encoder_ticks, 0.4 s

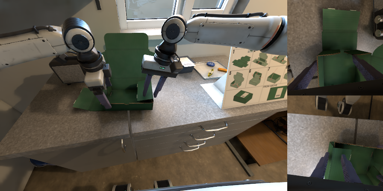R joints 106 30 -98 97 108 -77 66, 465 -62 81, 2 21 -98, 2 98 21, 40. L joints 99 35 -89 104 89 -91 -16, 480 130 75, 17 0 -99, 98 9 17, 113. Torso joints 311. Base. Head -5 47. Camera 149 -6 409, 68 -6 -73, -8 -100 0
3254,2394,927,3152,3275,1176,2802,40,3172,2445,1034,3229,3065,1015,1865,113,311,0,0,2048,1995,2582

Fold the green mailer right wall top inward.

3253,2391,922,3152,3271,1172,2803,40,3177,2444,1039,3226,3071,1009,1862,122,310,0,0,2048,1995,2582
